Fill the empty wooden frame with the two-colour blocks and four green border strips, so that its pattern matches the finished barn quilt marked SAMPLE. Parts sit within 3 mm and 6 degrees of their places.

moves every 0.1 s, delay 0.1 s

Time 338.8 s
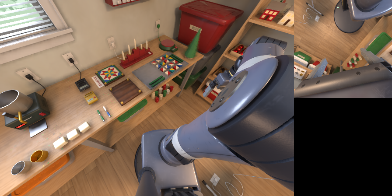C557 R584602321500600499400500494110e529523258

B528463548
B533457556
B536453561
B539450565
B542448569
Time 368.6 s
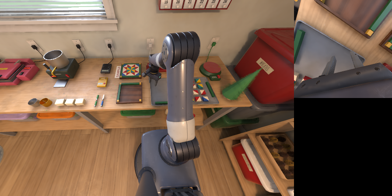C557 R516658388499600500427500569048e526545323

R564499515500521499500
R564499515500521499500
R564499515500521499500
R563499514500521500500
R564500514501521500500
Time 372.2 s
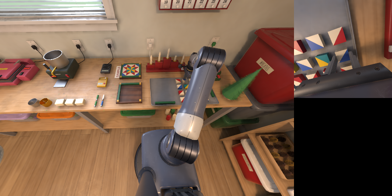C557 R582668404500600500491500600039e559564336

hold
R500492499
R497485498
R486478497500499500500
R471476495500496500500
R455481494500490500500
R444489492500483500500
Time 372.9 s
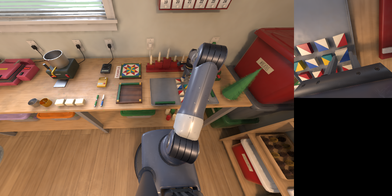C557 R574659403500600500487500599039e552555332

R438495492500479500500
R438498491500479500500
R437499491500478501500
R438500491499478501500
R438499492500478500500
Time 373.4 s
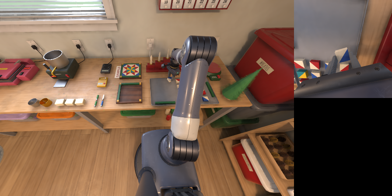C557 R540657398500600500449500586039e536549329

R439499492500479500500
R439499491500479501500
R439499491500478501500
R439499491500478501500
R439500491500478500500
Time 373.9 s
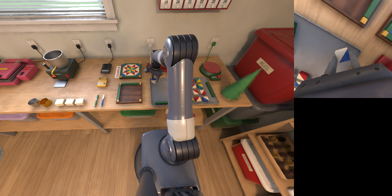C557 R506657394500600500419500558039e520549326

R439499492500478500500
R439499492500478501500
R439499491500479501500
R438500491500478501500
R441501492500479500500
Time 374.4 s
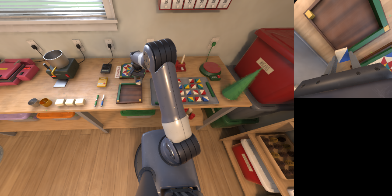C557 R472657389500600500402500520039e503554325

R445502492500481500500
R454503493500486501500
R466505495500493501500
R481506497500497501500
R490506498
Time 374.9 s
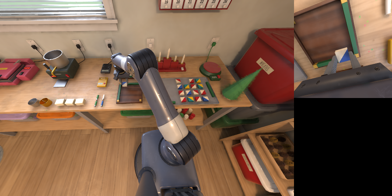C557 R448660386500600500400500494039e491562325

R497504499
R500503499
hold
hold
hold
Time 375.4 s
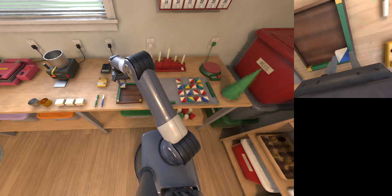C557 R446662385500600499400500494039e491563325

hold
hold
R502498499
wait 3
R501501500501501500500
R502502500
R502505499500501500500
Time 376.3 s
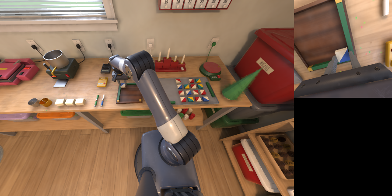C557 R446662386500600500400500495039e491563325

R501507499
R501507500
R501505499
R501503499
hold
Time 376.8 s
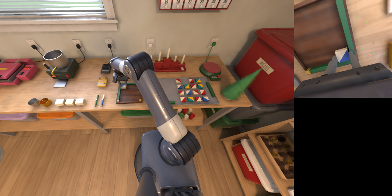C557 R446666385500600500400500495039e490564326

hold
hold
R499500501
R498500502
hold
R500499500500500500510
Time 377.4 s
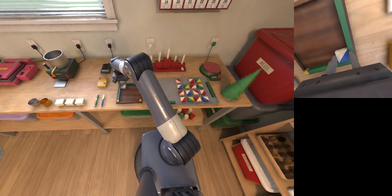C557 R446666386500600500400500495039e490565327

R501499499500500500509
R501499499
hold
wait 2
R503492499
R507485498
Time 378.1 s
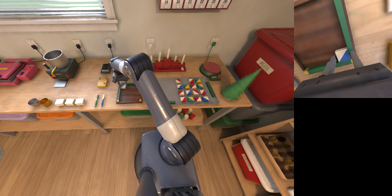C557 R446666386500600500400500495048e490565326

R521482495500501500500
R537484491500504500500
R551488488500509500500
R559493487500515500500
R564497487500518500500
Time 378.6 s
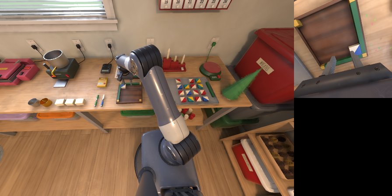C557 R467658382500600500400500509048e502551322

R564499486500519500500
R562500486500520500500
R563499487500520500500
R564499487500520499500
R564499486500520499500
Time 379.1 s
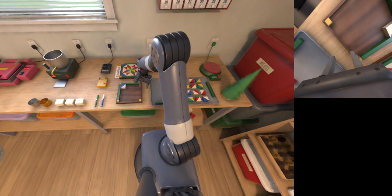C557 R498658376499600500409499541048e520541316

R562500486500519500500
R563500486499520500500
R564499487499520499500
R562499487500519499500
R562500487500519499500
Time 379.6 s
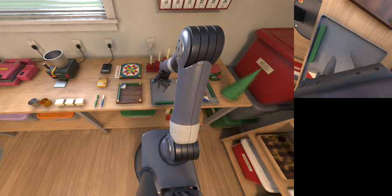C557 R532658369499600500431500572048e535536312

R563500487500520499500
R564499487500520499500
R564499486500520499500
R564499487500520499500
R563500487500519500500
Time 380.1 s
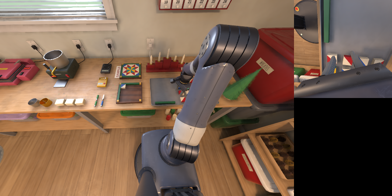C557 R566658363500600500462500593048e551536309

R562502487500519500500
R559503488500517499500
R549506490499512499500
R535508493499506499500
R521509497500503499500
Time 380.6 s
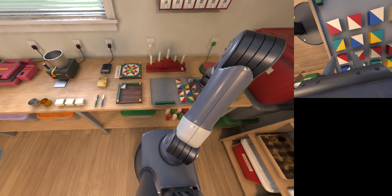C557 R595660357499600500491500600048e565540309

R510508499
R504506499
R502503499
R500501500
hold
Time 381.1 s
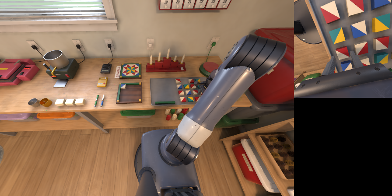C557 R600664356500600500492500600048e567542310

hold
hold
R500500499
hold
R499501499
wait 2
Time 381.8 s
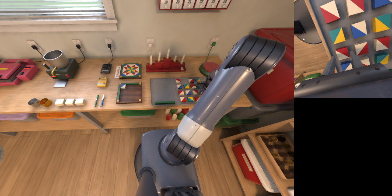C557 R600664356500600500492500600048e567542310

hold
R499504499
R499508498500501500500
R500509499
R500506500
R500504499
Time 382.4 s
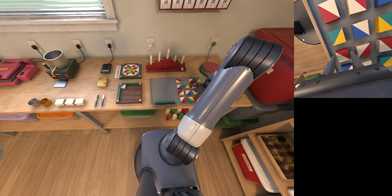C557 R600668356500600500493500600048e568543312

R500502499
R500501499
R500500500500500500488
hold
hold
